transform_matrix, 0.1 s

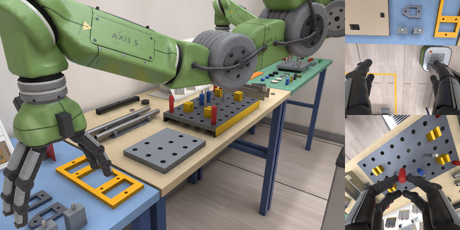R 467 -282 1051, 1 0 -100, 50 87 1, 15, tips 19 -15 147, 18 16 147, -18 7 144, -18 -9 144. L 255 585 1053, 0 0 -100, 0 -100 0, 126, tips 18 74 147, 18 -74 147, -18 -74 147, -18 74 147. Base. Camera -111 759 1322, 58 -72 -38, -78 -63 -1
right matrix: -0.866 0.500 0.009 0.467 0.500 0.866 0.005 -0.282 -0.006 0.009 -1.000 1.051; gripper: 0.015; thumb: 0.019 -0.015 0.147; index: 0.018 0.016 0.147; middle: -0.018 0.007 0.144; ring: -0.018 -0.009 0.144
left matrix: 1.000 0.000 -0.001 0.255 0.000 -1.000 -0.001 0.585 -0.001 0.001 -1.000 1.053; gripper: 0.126; thumb: 0.018 0.074 0.147; index: 0.018 -0.074 0.147; middle: -0.018 -0.074 0.147; ring: -0.018 0.074 0.147
base: 0.000 0.000 0.000

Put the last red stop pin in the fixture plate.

right matrix: -0.866 0.501 0.002 0.439 0.501 0.866 -0.002 -0.326 -0.002 -0.001 -1.000 1.056; gripper: 0.000; thumb: 0.019 -0.008 0.144; index: 0.018 0.006 0.143; middle: -0.018 0.006 0.144; ring: -0.018 -0.008 0.143
left matrix: 1.000 -0.001 0.000 0.255 -0.001 -1.000 0.001 0.586 0.000 -0.001 -1.000 1.053
